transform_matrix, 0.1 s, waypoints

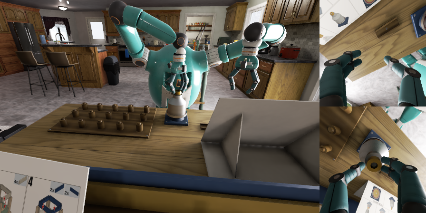R 342 -20 169, 1 0 -100, -59 80 -1, 36, tips 0 -27 146, 12 27 147, -12 26 147. L 421 265 205, 1 0 -100, -65 -76 0, 52, tips 0 35 146, 12 -34 147, -12 -34 147. Base. Camera 1097 -114 423, -91 0 -42, 0 100 0
right matrix: -0.804 -0.594 0.008 0.342 -0.594 0.804 -0.003 -0.020 -0.005 -0.008 -1.000 0.169; gripper: 0.036; thumb: 0.000 -0.027 0.146; index: 0.012 0.027 0.147; middle: -0.012 0.026 0.147
left matrix: 0.758 -0.653 0.005 0.421 -0.653 -0.758 -0.004 0.265 0.007 -0.001 -1.000 0.205; gripper: 0.052; thumb: 0.000 0.035 0.146; index: 0.012 -0.034 0.147; middle: -0.012 -0.034 0.147
base: 0.000 0.000 0.000

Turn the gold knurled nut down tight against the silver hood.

right matrix: -0.614 -0.790 0.005 0.343 -0.790 0.614 -0.006 -0.019 0.002 -0.008 -1.000 0.168; gripper: 0.037; thumb: 0.000 -0.026 0.146
left matrix: 0.756 -0.654 0.009 0.421 -0.654 -0.756 -0.005 0.265 0.010 -0.002 -1.000 0.205; gripper: 0.053; thumb: 0.000 0.036 0.146; index: 0.012 -0.035 0.147
